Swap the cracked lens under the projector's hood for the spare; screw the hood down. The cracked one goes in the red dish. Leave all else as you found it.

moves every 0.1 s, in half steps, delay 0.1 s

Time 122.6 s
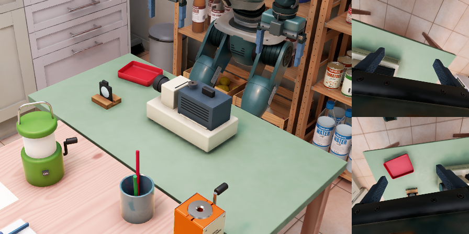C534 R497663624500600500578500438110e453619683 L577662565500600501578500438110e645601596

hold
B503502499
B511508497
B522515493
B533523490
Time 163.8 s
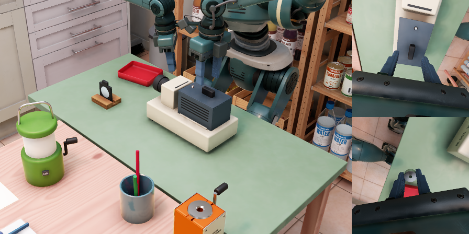C534 R503702611511599499493500400025e439640659 L526667542500600500571500570050e597591538

R494568500500482524500
R496546499500490513500 L500500500500500500500
R497530500499496504513
R500512500500500500500
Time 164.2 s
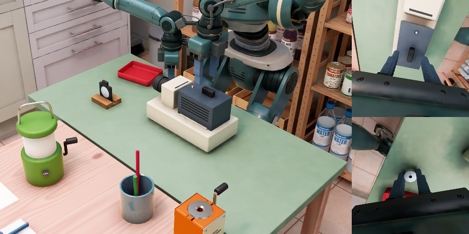C534 R502713611500600500502500400028e442645654 L526668543500600500569500572050e597591538

hold
hold
R500500500
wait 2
L503512500500500500484
L506524500
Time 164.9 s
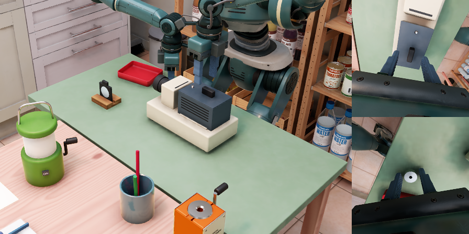C534 R502713611500600500502500400038e442645653 L526668543500600500570500572050e597591538

L508536499
L508542499
L506538500
L500528500
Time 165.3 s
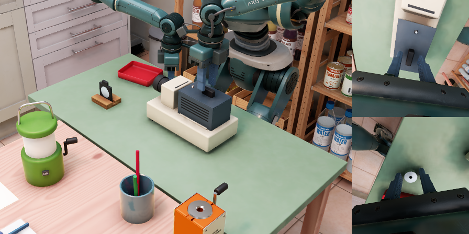C534 R502713611500600500502500400038e442645653 L527676543500600500569500572034e596593536

L500514500
hold
L500500500
L500500500500500500474
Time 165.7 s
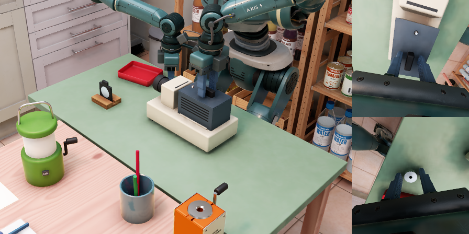C534 R502713611500600500502500400038e442645653 L527678543500600500570500572034e595594536

hold
L500500500
hold
hold
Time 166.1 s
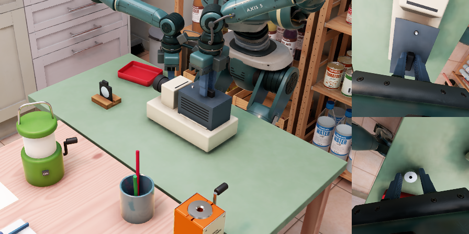C534 R502713611500600500502500400038e442645653 L527678543500600500570500572014e595594536

hold
R500498500 L500498500
R500488500 L500490500
R500472500500500500475 L500474500
R500446500500496500500e496462499 L500450500
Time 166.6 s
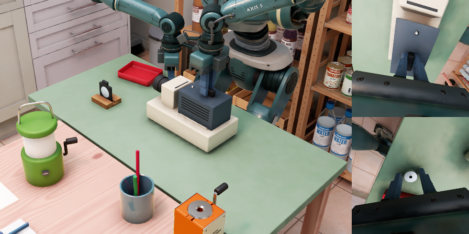C534 R502712611500600500502500400037e441643653 L527677543500600500570500572014e596593536

R500422500500490500500 L498428499
R502404501500484500500 L498414499
R502398501500480500500 L500410500e519480514
R503394497500476500500 L507420495
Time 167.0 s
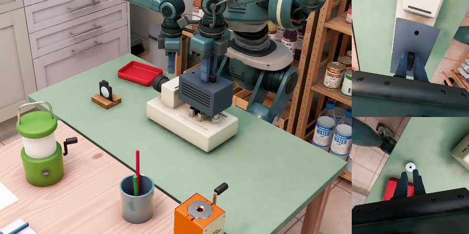C534 R502695611500600500510500401013e441632654 L527662542500600500570500572014e600588540

R506398487500474500500 L517440483
R512410465502472501500 L535466462
R517430441502470501500 L554488443
R525458419500472500500 L568500430
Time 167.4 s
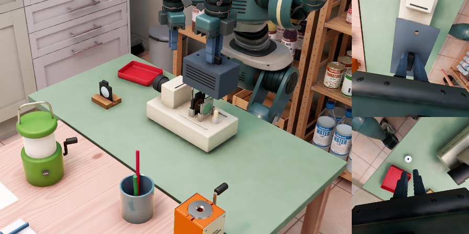C534 R504674606500600500529500404013e444622648 L533651537500600500570500572014e608589540

R530480404500472500500 L574500424
R531498400500474500500 L575498422e563540494
R529506399500476500500 L576498421e559542496
R528508397500478500500 L577500423e551538499
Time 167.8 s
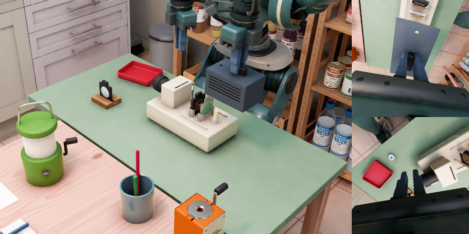C534 R510670586500600500548500412013e454621632 L548651521499600500570500572014e622597539

R528506397498478499500 L575500425498500499500e544534501
R531506397497478500500 L570498428
R529508399497478500500 L563498436
R527508404497478500500 L546498453
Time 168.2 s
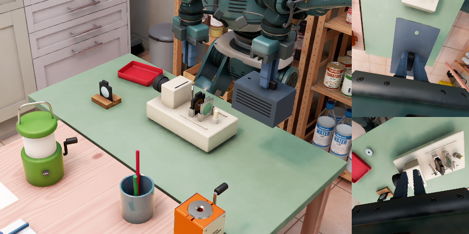C534 R516672564500600501562501421013e469622619 L563651506500600500570500572014e630604539

R522506416497480500500 L528498471
R518504436499486502500 L512498486
R511504459499492502500
R504504480 L500498500
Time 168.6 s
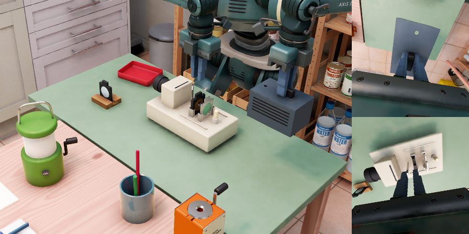C534 R521672549500600501571501430013e481623611 L569651500500600500570500572014e631605540

R498502493
hold
hold
hold
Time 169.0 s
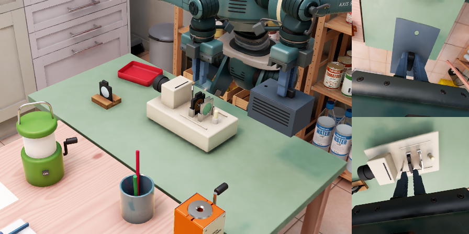C534 R521673547500600500572500430013e482623611 L569651500500600500570500572014e631605540

hold
hold
R499500502
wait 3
R500510500
R500522500
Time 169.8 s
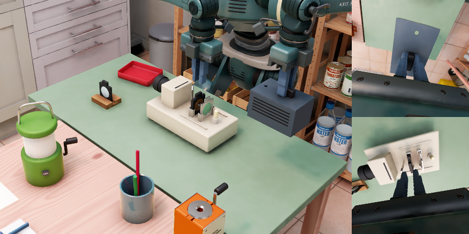C534 R521673547500600500572500430013e482623611 L569651500500600500570500572014e631605540

R500532500
R500534500
R500532500
R500530500
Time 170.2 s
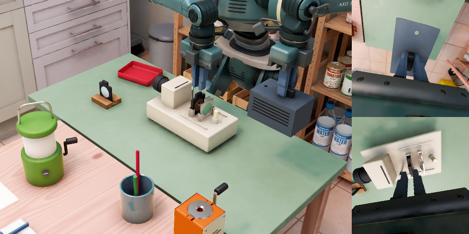C534 R521679547500600500572500430013e481626611 L569651500500600500570500572014e631605540

R500526500
R500520500
R500512500
hold
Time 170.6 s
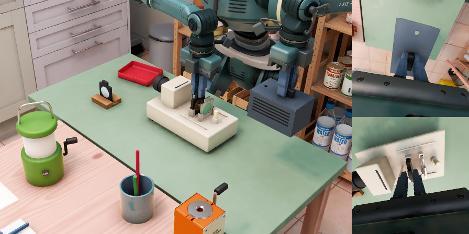C534 R521685547500600500572500430013e481629611 L569651500500600500570500572014e631605540

hold
R500498500500500500493
hold
hold
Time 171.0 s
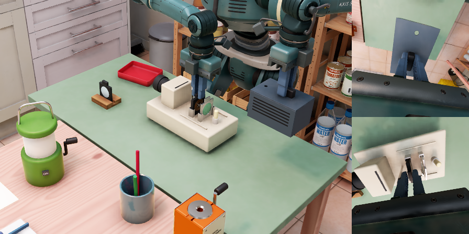C534 R521685547500600500572500430007e481629611 L569651500500600500570500572014e631605540

hold
R500498500500500500497
R500488500
R500474500
R500454500
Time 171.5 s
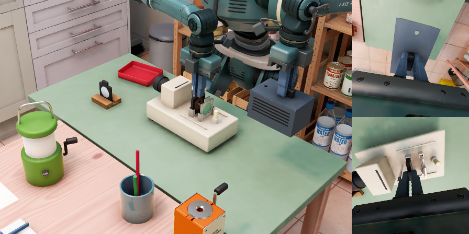C534 R521682547500600500572500430007e481628611 L569651500500600500570500572014e631605540

R500440500
R499422502502498501500
R499414504505498504500
R493426515509496508500
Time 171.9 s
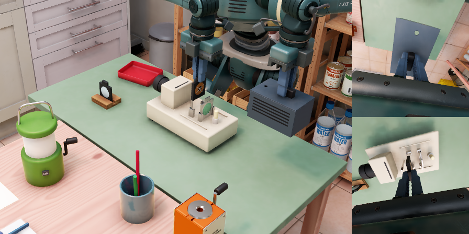C534 R520667547498600501572502431007e483620611 L569651500500600500570500572014e631605540

R487450531511494512500
R470480556514494515500e477462520
R456498581514494517500e454454535
R448508595516494519500e448448545
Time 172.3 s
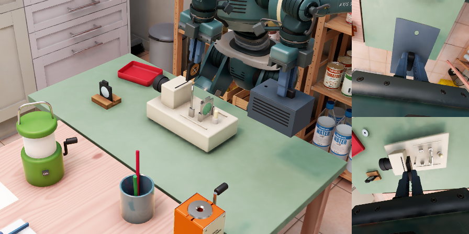C534 R515660558488599510574516435007e479611615 L569651500500600500570500572014e631605540

R445512601517494520500e453446549
R447512602518494518500e458454549
R447512602518494518500e465452549
R445516601517494520500e470460548
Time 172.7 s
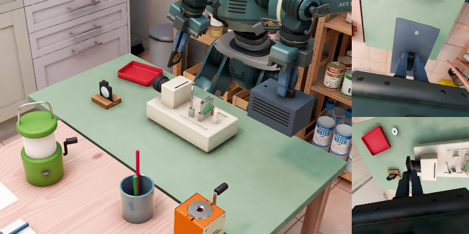C534 R503663580473594521574534442007e470600626 L569651500500600500570500572014e631605540

R446520599516494522500e469476542
R448532598517492523500e474486533
R450542592517492523500e488478526
R453554586517494523500e497486513
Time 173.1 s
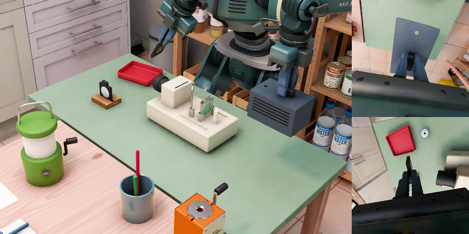C534 R492669600457586529570552450007e465595633 L568651500500600500570500572014e631605540

R456564578517494523500e498504499
R460576571516494522500 L500500500
R464580564514494520500
R468578559514492520500
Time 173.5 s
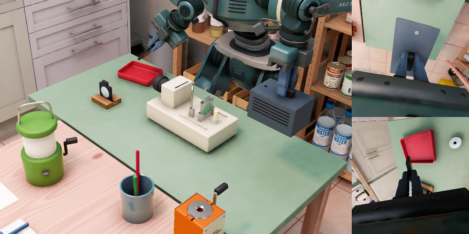C534 R484684616443574536562567460007e465599631 L569651500500600500570500572014e631605540

R471570552513494519500
R479552537508496515500e500544476
R488532524503498508500
R495514512502498504500
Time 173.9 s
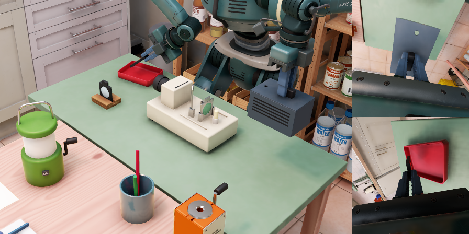C534 R479695624434565539556576467007e465608626 L569651500500600500570500572014e631605540

hold
hold
hold
R498508499
R500518497
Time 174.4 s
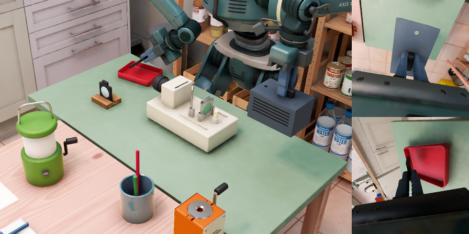C534 R479696625434564538555577468007e465609625 L569651500500600500570500572014e631605540

R500528497
R500530497
R500526497
R500518500498500499527
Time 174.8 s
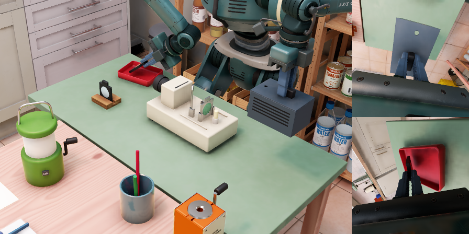C534 R479702624434564539555577468007e466614623 L569651500500600500570500572014e631605540

R500508500
hold
R500500500
hold
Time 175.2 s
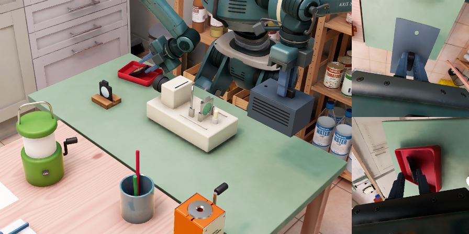C534 R479703624434565538556576467034e466614623 L569651500500600500570500572014e631605540

hold
R501500498
R510500495
R518494492
R520476489500502500500
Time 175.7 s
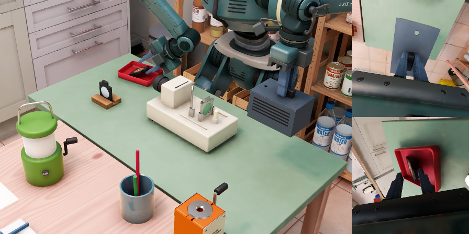C534 R480703623434565538556576467034e467614622 L569651500500600500570500572014e631605540

R518458492498508496500
R511452496495520493500
R505456504492530488500
R500460503490534487500
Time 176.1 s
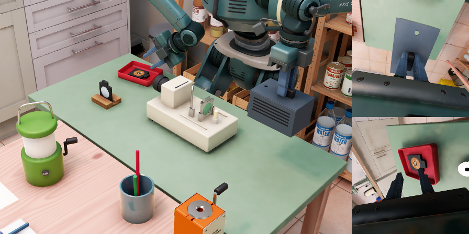C534 R483695622440568543555574460034e464608627 L569651500500600500570500572014e631605540

R497466500488534487500
R492472493486536488500
R489480488486536488500
R484486481488536490500
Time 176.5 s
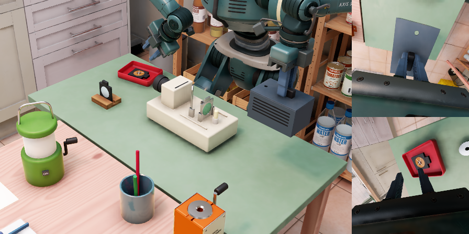C534 R482688621459577549549564440034e456605637 L569651500500600500570500572014e631605540

R481490479487536491490
R480494475485534493500e480496533
R476498469484534491500e482498530
R475500468485534493500
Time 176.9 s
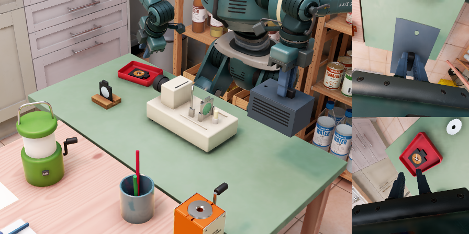C534 R478686616478584549535554423024e451605644 L569651500500600500570500572014e631605540

R473500467484536494500
R473500467483536496500
R473500467483534498500
R473500467483534498500
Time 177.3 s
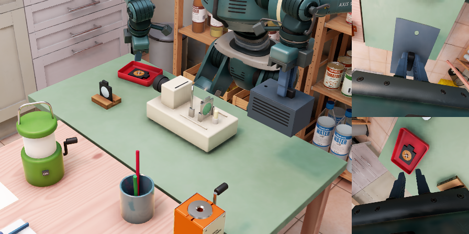C534 R473686610492590543517544412024e448606648 L569651500500600500570500572014e631605540

R473500467483536498500
R472498465482536500500
R472498465482534503500
R470498464482534503500
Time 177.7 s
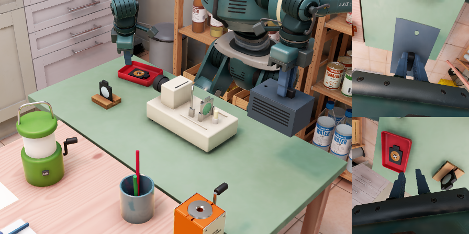C534 R468686603503595532493532406024e446608652 L569651500500600500570500572014e631605540

R470498464483536504500
R470498464483536504500e498496509
R469498465483534507500e499494507
R469498465483534507500e499498504
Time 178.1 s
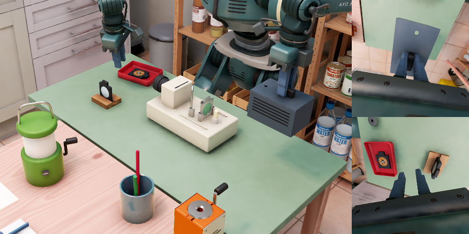C534 R460686594507598517465519408024e445608655 L569651500500600500570500572014e631605540

R468500464483536507500e500498503
R468498467485534508500
R469496468487532510500
R475498473489526509500
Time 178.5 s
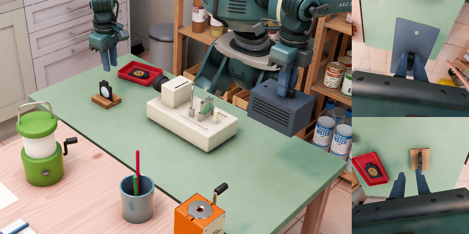C534 R454686587504600505442506419024e445607655 L569651500500600500570500572014e631605540

R482500482492520506500
R491500492
R497500497
R500500500500500500500
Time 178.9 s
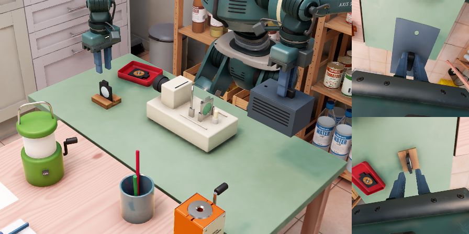C534 R450686583500600500432500426024e445607655 L569651500500600500570500572014e631605540

hold
R502502501500500500494
R502514501
R502528504
R502544504
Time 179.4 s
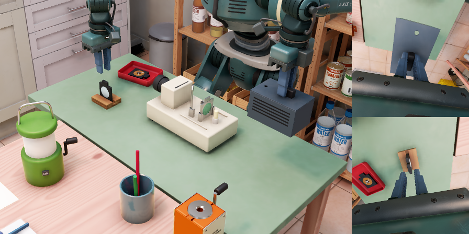C534 R451688583500600500432500426018e445608655 L569651500500600500570500572014e631605540

R502550504
R503544503
R500530500
R500516500
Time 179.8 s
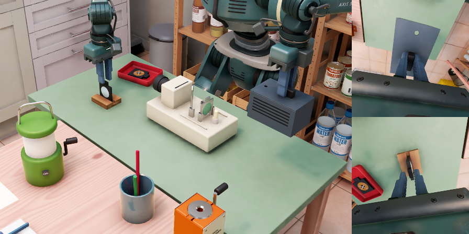C534 R451697584500600500433500426018e444612653 L569651500500600500570500572014e631605540

hold
hold
R500498500500498500489
hold
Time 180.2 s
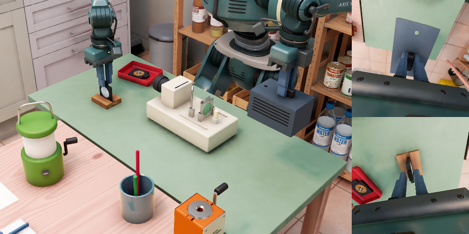C534 R451698584500600500433500426017e444613653 L569651500500600500570500572014e631605540

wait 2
R500500500500500500497
hold
R500498500
R500488500
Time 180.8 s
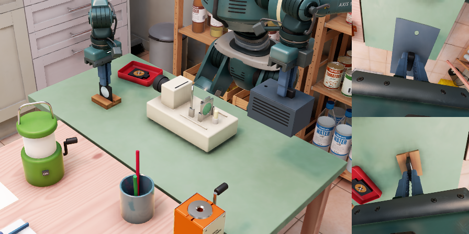C534 R451698584500600500433500426007e444613653 L569651500500600500570500572014e631605540

R501476498
R508458497502490501500
R517440493502478501500e511468499
R523428488502468501500
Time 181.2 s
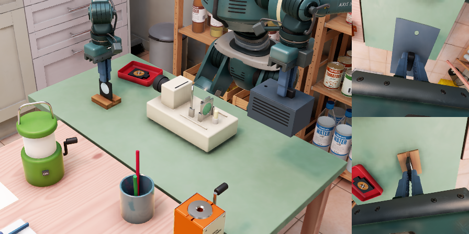C534 R452692584500600500437500422007e445609653 L569651500500600500570500572014e631605540

R526422488502464501500
R529424485500464503500
R533430483500464503500
R538440480502462501500
